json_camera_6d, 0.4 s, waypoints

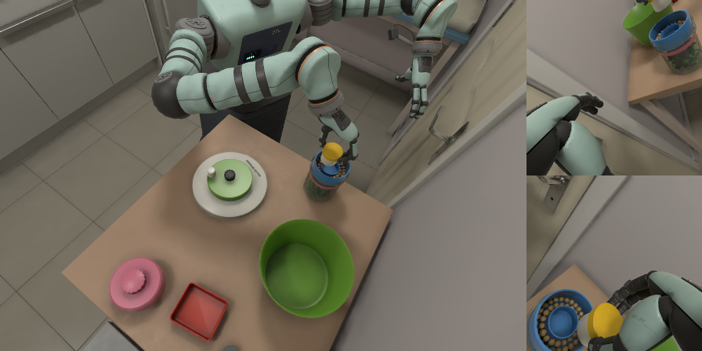R 157 -58 607, -9 51 86, 80 55 -24, 38, tips 13 14 104, 18 65 105, 3 65 105. L 382 -209 742, -8 51 86, -5 -86 51, 81, tips 13 31 89, 18 -110 90, 3 -110 91. Base. Camera 687, 8 -51 -86
{"right": {"position": [0.157, -0.058, 0.607], "rotation": [0.593, -0.664, 0.456, 0.801, 0.548, -0.242], "gripper": 0.038, "thumb": [0.013, 0.014, 0.104], "index": [0.018, 0.065, 0.105], "middle": [0.003, 0.065, 0.105]}, "left": {"position": [0.382, -0.209, 0.742], "rotation": [-0.996, -0.001, -0.090, -0.045, -0.861, 0.507], "gripper": 0.081, "thumb": [0.013, 0.031, 0.089], "index": [0.018, -0.110, 0.090], "middle": [0.003, -0.110, 0.091]}, "base": [0.000, 0.000, 0.000]}

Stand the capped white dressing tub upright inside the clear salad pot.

{"right": {"position": [0.172, -0.057, 0.630], "rotation": [0.510, -0.718, 0.473, 0.856, 0.474, -0.203], "gripper": 0.024, "thumb": [0.014, 0.034, 0.100], "index": [0.018, 0.052, 0.103], "middle": [0.004, 0.058, 0.103]}, "left": {"position": [0.382, -0.209, 0.742], "rotation": [-0.996, -0.001, -0.090, -0.045, -0.861, 0.507], "gripper": 0.081, "thumb": [0.013, 0.031, 0.089], "index": [0.018, -0.110, 0.090], "middle": [0.003, -0.111, 0.091]}, "base": [0.000, 0.000, 0.001]}
